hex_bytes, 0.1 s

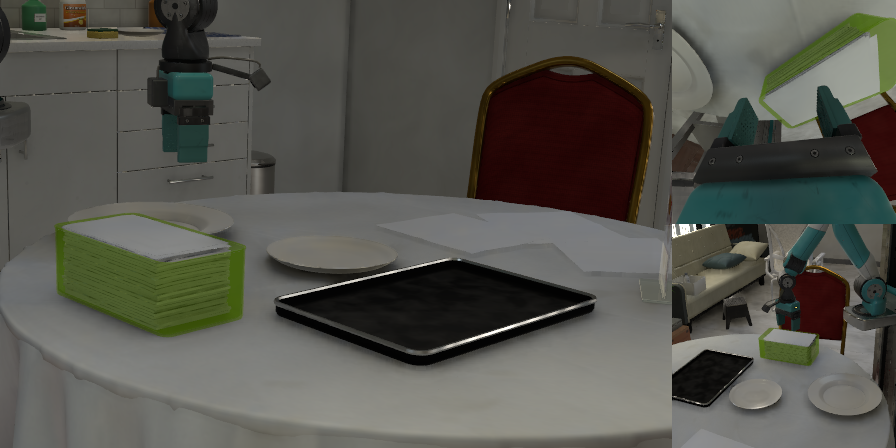R -193 247 1487, 0 100 0, 37 0 -93, 74. Camera 1193, 1 22 97, 100 -4 0

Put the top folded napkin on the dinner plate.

7648938567F97FB731367
